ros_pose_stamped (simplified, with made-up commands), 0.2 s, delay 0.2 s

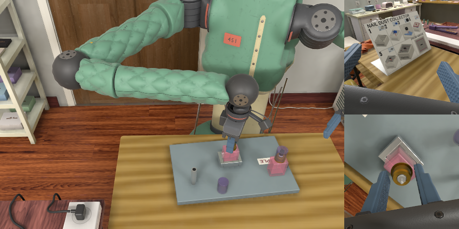R 550 56 99, 0 0 -100, 100 -7 0, 36. L 637 329 302, 92 -38 -7, -39 -88 -28, 110. Camera 1243 114 841, -69 -25 -68, -33 94 -1
right_pose: {position: {x: 0.5497, y: 0.0556, z: 0.0992}, orientation: {x: 0.731, y: 0.682, z: -0.001, w: 0.002}}
right_gripper: {position: 0.0361}
left_pose: {position: {x: 0.6370, y: 0.3286, z: 0.3022}, orientation: {x: 0.690, y: -0.246, z: 0.680, w: 0.036}}
left_gripper: {position: 0.1100}

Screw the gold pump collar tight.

right_pose: {position: {x: 0.5498, y: 0.0555, z: 0.0987}, orientation: {x: 0.355, y: 0.935, z: -0.003, w: -0.001}}
left_pose: {position: {x: 0.6369, y: 0.3286, z: 0.3022}, orientation: {x: 0.689, y: -0.246, z: 0.681, w: 0.035}}
